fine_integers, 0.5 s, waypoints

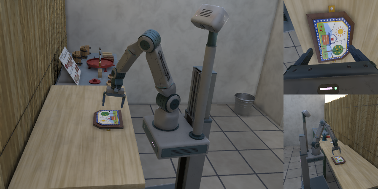R 350 -220 120, 13 -7 -99, 99 -9 14, 110. Base. Camera 607 1358 895, -25 -88 -40, -97 25 6
35017,-21988,12028,22212,20136,778,10996,0,0,0

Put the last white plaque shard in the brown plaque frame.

37482,-23866,19655,21386,19356,684,11000,4,0,-3
